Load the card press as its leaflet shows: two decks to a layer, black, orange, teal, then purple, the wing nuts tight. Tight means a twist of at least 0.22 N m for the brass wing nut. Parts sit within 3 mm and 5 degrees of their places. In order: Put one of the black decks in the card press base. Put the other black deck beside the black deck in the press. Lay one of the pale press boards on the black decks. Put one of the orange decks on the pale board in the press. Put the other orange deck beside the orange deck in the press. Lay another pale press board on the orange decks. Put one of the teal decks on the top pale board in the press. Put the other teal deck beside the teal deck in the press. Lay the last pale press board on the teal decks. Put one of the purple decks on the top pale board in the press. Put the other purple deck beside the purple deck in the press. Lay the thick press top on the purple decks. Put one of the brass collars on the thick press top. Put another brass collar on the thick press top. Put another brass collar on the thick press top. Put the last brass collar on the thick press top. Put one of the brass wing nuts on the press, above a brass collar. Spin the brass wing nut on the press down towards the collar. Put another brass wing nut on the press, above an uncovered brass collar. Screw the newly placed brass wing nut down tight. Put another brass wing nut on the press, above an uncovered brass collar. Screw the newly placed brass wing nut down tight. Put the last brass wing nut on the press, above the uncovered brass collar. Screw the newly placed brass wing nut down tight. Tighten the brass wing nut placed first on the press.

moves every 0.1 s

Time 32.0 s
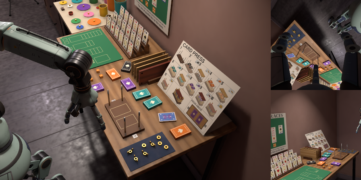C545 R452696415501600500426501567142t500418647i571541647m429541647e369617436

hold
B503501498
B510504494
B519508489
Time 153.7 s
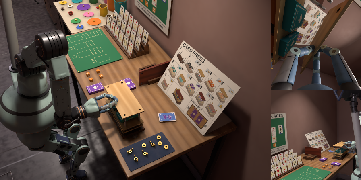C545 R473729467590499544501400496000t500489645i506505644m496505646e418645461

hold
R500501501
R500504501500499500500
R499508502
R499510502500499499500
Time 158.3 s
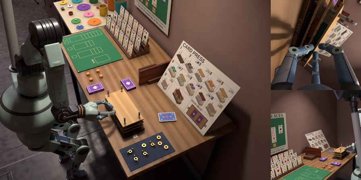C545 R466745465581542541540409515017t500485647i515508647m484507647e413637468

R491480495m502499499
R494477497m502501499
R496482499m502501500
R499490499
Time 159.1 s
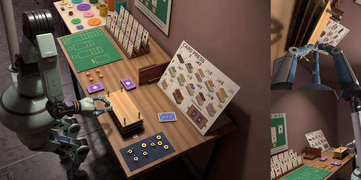C545 R464736464581542541540410515015t500484647i514507647m486508647e407630473

R503497501500506503500t500476500i520512500m480512500
R506495502500511505500t500470501i528517500m471517500
R510493503500518507500t500472500i526516500m474515500
R514490504501525509500i517510499
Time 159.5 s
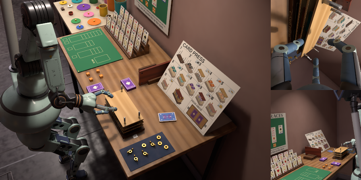C545 R467734464584550523550414505083t500450647i543525648m457525647e405625483

R516486506504530510500i508505499
R520482508507533508500
R523478510510533505500
R522478516513531503500
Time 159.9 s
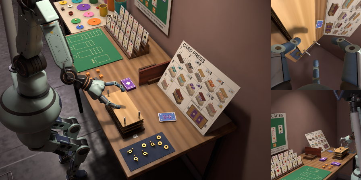C545 R476727467581558490553421470093t500445647i547528647m453527647e396618506

R518481524516528502500
R508489533515521504500
R498497539512514508500
R488504544508505512500
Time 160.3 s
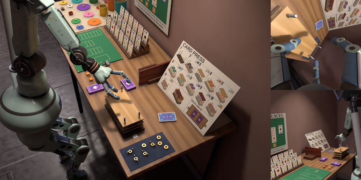C545 R478723481570568481547435441094t500445647i547528647m453527647e384615516

R481509547504498514500
R479511547500493516500
R479513548499490517500
R477514548498489517500
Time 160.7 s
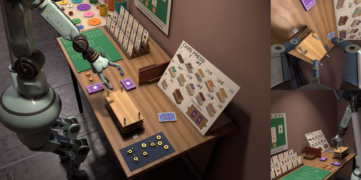C545 R468728501554583487567448447094t500445647i547528647m453527647e374614518

R476516546498489517500
R475517539499493516500
R475518531501499516500
R475519522505508516500
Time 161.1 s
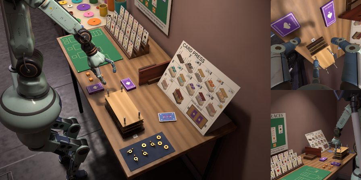C545 R456735516534593489580465451094t500445647i547528647m453527647e374614516

R475520515508516515500
R477520511509524514500
R480519508510528513500
R483520507510527512500
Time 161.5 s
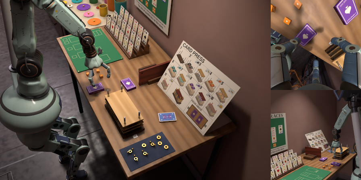C545 R445744521511599494561488421094t500445647i547528647m453527647e382615517

R486523506508524510500
R490524505505517508500
R493523503503511505500
R496519501502506503500
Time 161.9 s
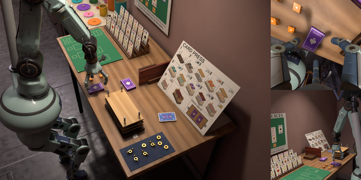C545 R441754523500600499541499409094t500445647i547528647m453527647e393617519

R498513500
hold
R500502500
hold
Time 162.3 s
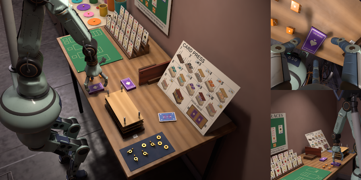C545 R441756523500600500540500409094t500445647i547528647m453527647e397619519

hold
hold
R500504499
R500509498
R501516498
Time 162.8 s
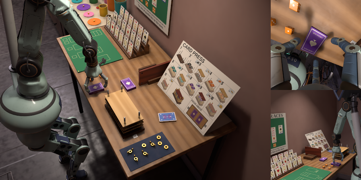C545 R441758522499600500541500409094t500445647i547528647m453527647e399619520

R501520498500499500500
R500518499
R500511500
R499505500
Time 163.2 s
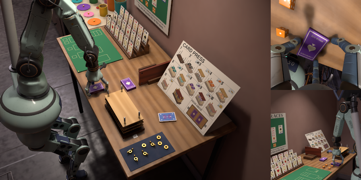C545 R441765522499600500541500409094t500445647i547528647m453527647e407623521

hold
hold
hold
Rt500512500i490494500m510494500
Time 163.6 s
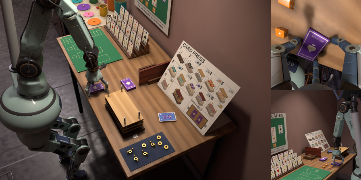C545 R441766522499600500541500409093t500446647i547527647m453527647e407623521

hold
Rt500511500i490494500m510494500
Rt500501500i499499500m501499500
Rt500504499i497497499m504497499
Rt500508498i493494498m507494498
R501497499t500510498i491492498m509493498
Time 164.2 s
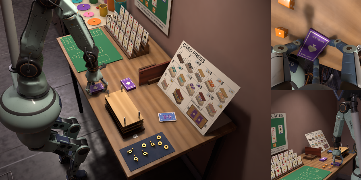C545 R441766522499600500541500409075t500453647i538523646m462523647e407623521

R501492497500499500500t500512498i491492498m510491498
R502485493500494499500t500513498m508491498
R504478487500487500500t500512498i496494499m506490498
R507476481500479500500i498493500m503490499
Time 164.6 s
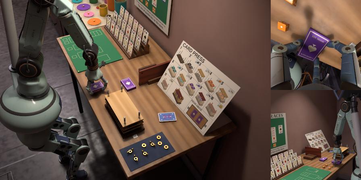C545 R442759519500600500550500413069t500453647i533522646m466522646e401620519

R509478477500471500500
R509480475500466500500i499492499m502490499
R509481474500464500500
R510481474500463500500
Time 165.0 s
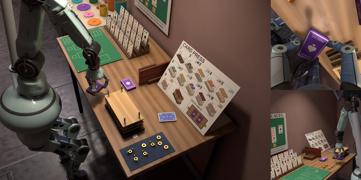C545 R446750508500600500585500447069t500453647i533522646m466522646e395618516

R509481475500463500500i500491499
R509481475499463500500i501491500m501490499
R509481474499463500500
R509481474500463500500
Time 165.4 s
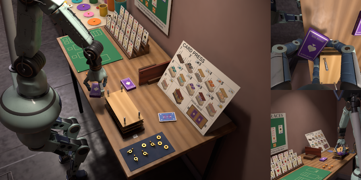C545 R450742497500600500600500500069t500452647i534521646m466521646e392617515

R509481475500463500500
R510483475499463500500
R512486474499463500500
R514491474500463500500
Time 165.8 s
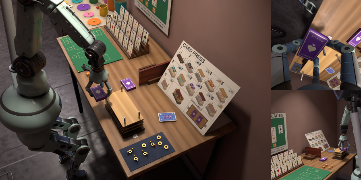C545 R454735486500600500585500553069t500452646i534521646m466521646e393617513

R516497475500463500500
R520500476499463499500
R523501479499464499500
R525500482500464500500
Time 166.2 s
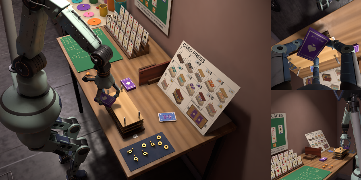C545 R463734476500600500545500590069t500452646i534521646m466521646e401620508

R528498486500463500500
R530496488500463499500
R530496489500463499500
R529498489499466499500
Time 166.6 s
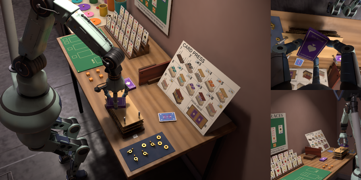C545 R476733470499600500490499600069t500452646i534521646m466521646e410624504

R526501491499470499500
R519504494500478499500
R511506496500487499500
R505505498500494500500
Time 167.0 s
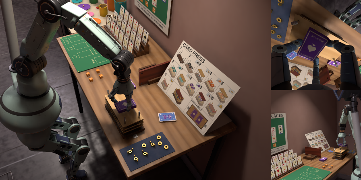C545 R484734467500600500458500591069t500452646i534521646m466521646e417628501

hold
R500501500500500499500
hold
hold
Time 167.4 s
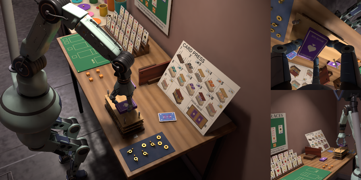C545 R484735467500600500456500590069t500452646i534521646m466521646e417628500

R500499500
hold
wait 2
R500502499
R501505498500500501500
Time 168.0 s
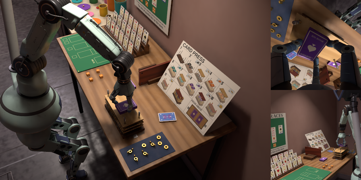C545 R485736467500600500456500590069t500452646i534521646m466521646e417628500

R502509498
R502513498499500501500
R501514498
R501512499
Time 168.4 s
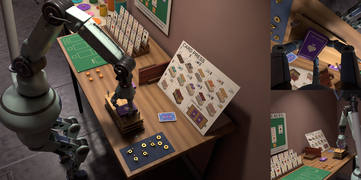C545 R485741466499600499456500590069t500452646i534521646m466521646e420631499

R500509499
R500505500
R500501500500500500500
hold
hold
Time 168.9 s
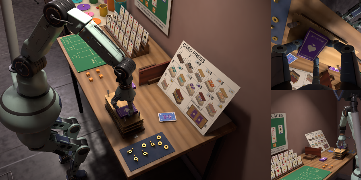C545 R485743466499600499456500590069t500452647i534521646m466521646e422632499

Rt500510499i499496499m502495499
Rt500503500i500498500m500498500
Rt500499500i501500500m499500500
Rt500497500i503501500m497501500
Rt500496500i505502500m495502500
Rt500490500i515507500m486507500
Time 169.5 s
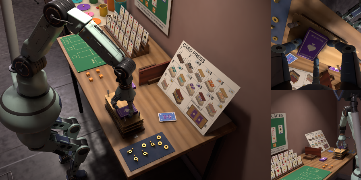C545 R485743466499600499456500590078t500447647i537523646m462523646e422631499

Rt500493500i512506500m489505500
Rt500499500i508504500
R500499500t500503500
R500494500
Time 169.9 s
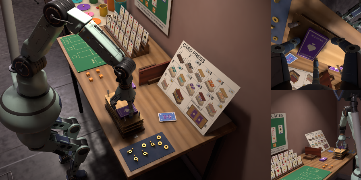C545 R485742466499600499456500590094t500444647i547528647m453527646e422631499

R500487501500501500500
R500479505500504500500
R500475510500509501500
R500479516500518501500
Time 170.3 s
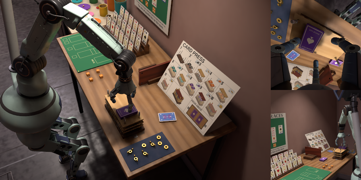C545 R485733469498600499466500594094t500444647i548528647m453527646e418629501

R500486520500526500500
R500491522500531500500
R500495522500535500500
R500497522500536500500
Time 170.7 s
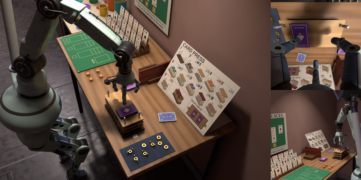C545 R485730478499600500514501599094t500444647i548528647m453527646e415626505

R499498522501537500500
R499498522501537500500
R498499522500536500500
R498499522500536500500
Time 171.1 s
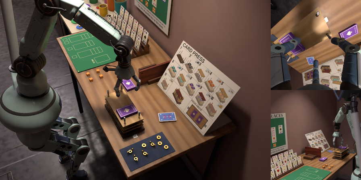C545 R485729488499600500563500577094t500444647i548528647m453527646e412625509

R499499522500536500500
R499499522500537501500
R499500522500537501500
R498500522500537500500
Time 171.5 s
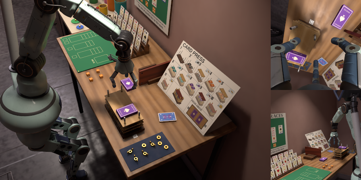C545 R484729498499600500595501532094t500444647i548528647m453527646e410624512

R498499522501536499500
R498499522501536500500
R499499522500536500500
R499500522500536500500
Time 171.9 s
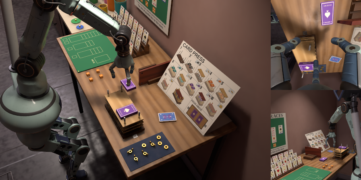C545 R483728507500600500598500478094t500444647i548528647m453527646e408623515

R498500522500537500500
R499500522500537500500
R500501521500536500500
R500505521500536500500
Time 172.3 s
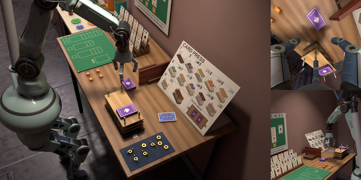C545 R483729517501600500572499430094t500444647i548528647m453527646e407622517

R501508520500536500500
R502510519501537500500
R502512518501537500500
R502513518500537500500
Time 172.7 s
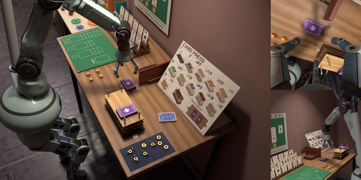C545 R483734525501600500524500403094t500444647i548528647m453527646e410624519

R502512518500536500500
R502514515500536500500
R502516511500537500500
R501519506500537500500
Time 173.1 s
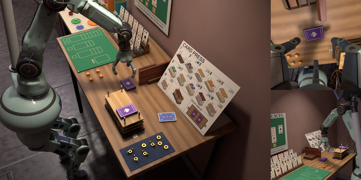C545 R484740531500600500469500405094t500444647i548528647m453527646e413626522

R501521502500536500500
R500522501500536500500
R500522500500536500500
R500522500500532500500
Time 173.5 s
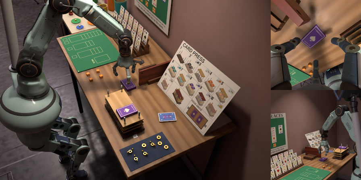C545 R484750531500600500425500434094t500444647i548528647m453527646e419630523

R500521500500527500500
R500516500500518499500
R500511500500510499500
R500506500500504500500
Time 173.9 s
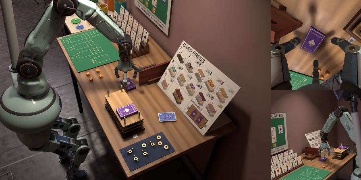C545 R484756531500600500411500454094t500444647i548528647m453527646e422632524

R500502500
hold
hold
hold
R500504501
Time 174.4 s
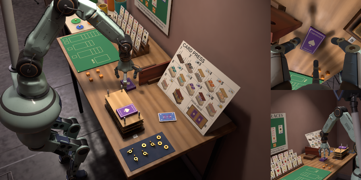C545 R484756531500600500411500454094t500444647i548528647m453527646e423633524

R499510501
R499516502
R499520502
R499517501
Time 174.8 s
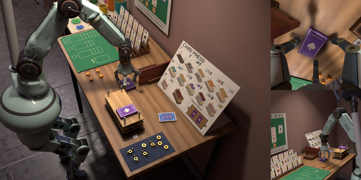C545 R484764532500600500411500454094t500444647i548528647m453527646e426636524

R500511500
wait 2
R500500500
hold
Rt500506500i495497500m506497500
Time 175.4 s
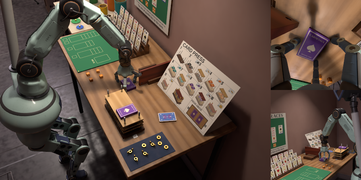C545 R484766532500600500411500454094t500444647i548528647m453527646e428637525

Rt500512500i490494500m511494500
Rt500511500i490494500m511494500
Rt500499500i490494500m509494500
Rt500502500i498498500m501498500
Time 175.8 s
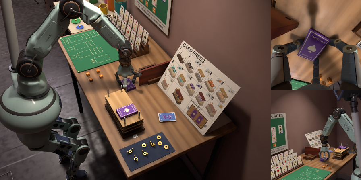C545 R484766532500600500411500454075t500452647i538523647m462523647e428637525

Rt500507499i497496499m503496499
R500499500t500512498i495495498m506495498
R500494499
R500486496500499500500t500513498i492493498m508492498
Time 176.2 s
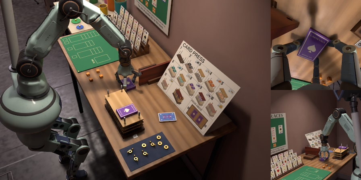C545 R484764531500600500411500454072t500453647i536522646m465523646e427636525

R501474490500495500500i493492499m507491499
R501464484500491500500t500512499i494492499
R502460479500482500500i496491499m504491499
R502460475500474500500
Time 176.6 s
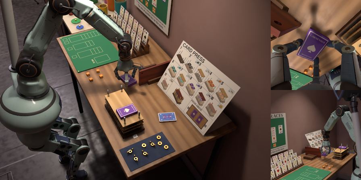C545 R485749524501600500423500437069t500452647i534522646m467521646e420630521

R502461474500468500500
R502462474500464500500i498491499m502491499
R501464474500463501500
R500467472500463501500
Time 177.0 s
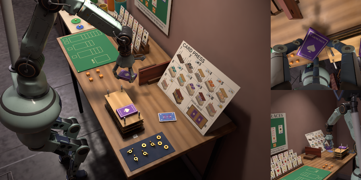C545 R485732512500600500465500406069t500452647i534521646m466521646e412625517

R498473467500463500500
R496480463500463500500t500513498i499491499m501491499
R493487459500464500500
R492493456500466500500
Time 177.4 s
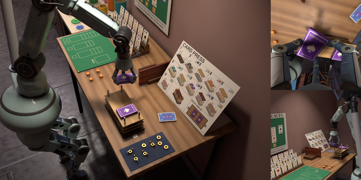C545 R483725496500600501519501402069t500452647i535521646m466520646e408622513

R491500456499472500500
R491506458499480500500
R492515466499489500500
R495522478500496500500
